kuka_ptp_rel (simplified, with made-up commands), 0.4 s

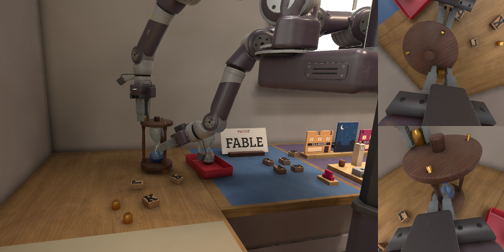R joints -56 90 11 60 40 -45 -14, 476 249 106, 79 36 -50, 41 -91 0, 12. L joints 13 58 17 66 0 39 -165, 546 301 208, 0 -1 -100, -47 88 -1, 23. Torso joints 904. Base. Camera -255 704 365, 77 -60 -21, -61 -79 3

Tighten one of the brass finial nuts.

R: PTP_REL {A1 0.03, A2 0.08, A3 -0.06, A4 -0.11, A5 0.03, A6 0.10, A7 -0.08}
R: GRIP(0.0)
L: PTP_REL {A1 0.07, A2 -0.19, A3 0.21, A4 0.19, A5 0.37, A6 -0.55, A7 -4.53}
L: GRIP(35.4)
